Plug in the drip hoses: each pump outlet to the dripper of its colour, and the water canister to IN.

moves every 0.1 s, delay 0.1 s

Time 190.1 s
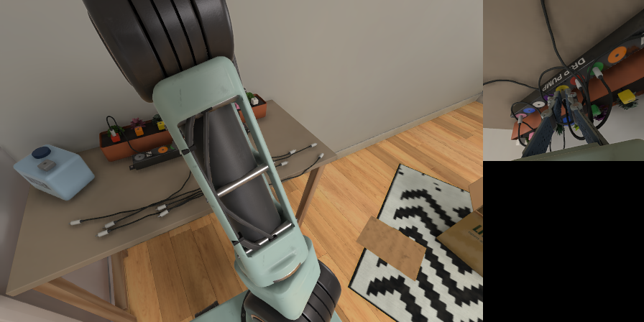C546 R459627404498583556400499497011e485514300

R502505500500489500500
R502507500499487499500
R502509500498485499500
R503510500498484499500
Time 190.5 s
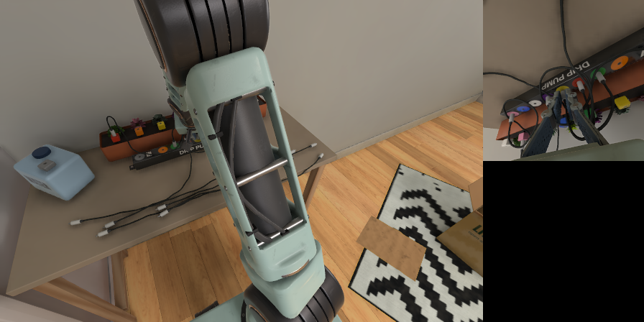C546 R460628404489582556402499481011e491513302

R503510500498482499500
R503510501498481498500
R504509501499481498500
R503508501499484499500
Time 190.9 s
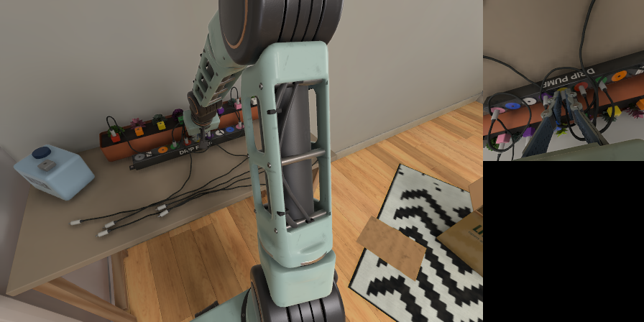C546 R461629405474583550411499455011e507512310

R502508500499498499500
R500508499498512499500
R498508498498517499500
R498507498498517500500
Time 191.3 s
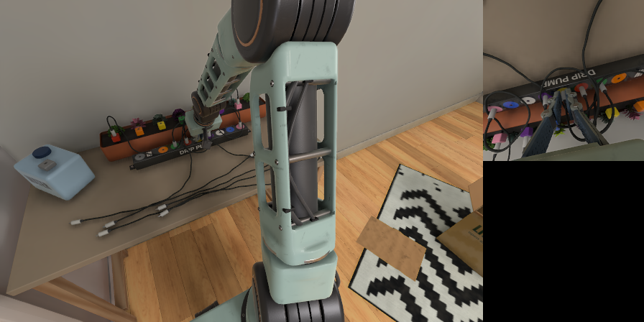C546 R461629405475582551410499457011e511513311

R499507498498511500500
hold
R500506499498501500500
hold
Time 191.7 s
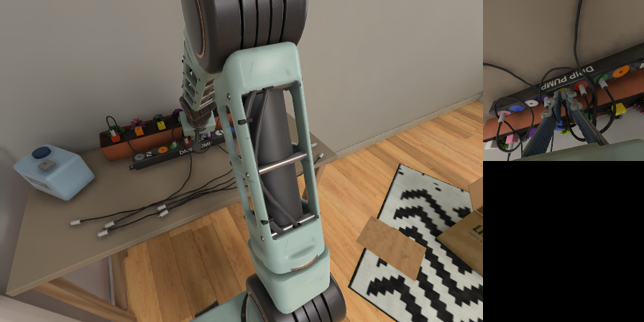C546 R460629404482582554405499469011e499512306

hold
R500502500
R500499500499500500500
R500498500500500500500
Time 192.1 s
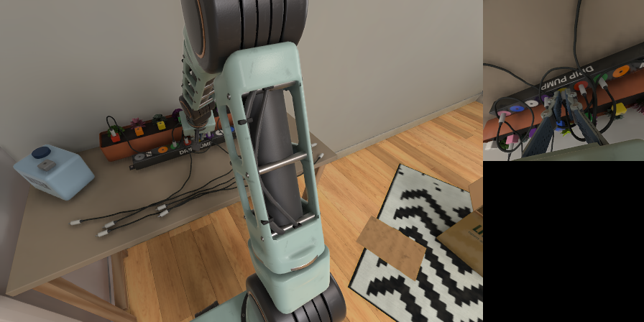C546 R460629404482583553405499470011e499512306

hold
hold
R500498500500500500513
hold
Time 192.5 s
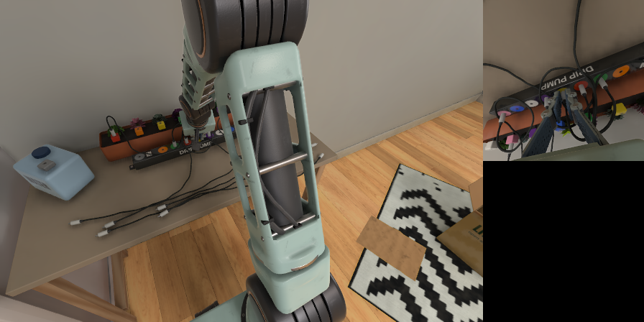C546 R460629404482583553405499470011e499512306

hold
hold
R500499499
R502490493
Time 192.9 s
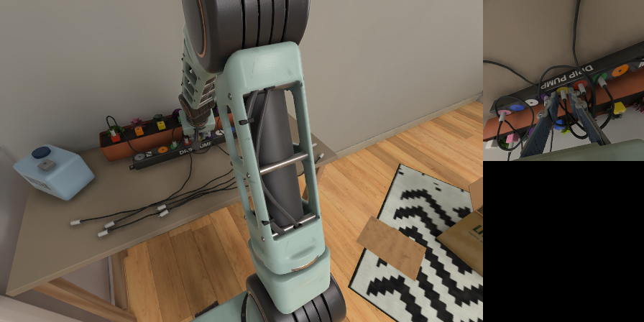C546 R460628404482583553405499470024e499512306

R505480487500499499500
R508473484498495494500
R510473484496491488500
R513474486495489486500
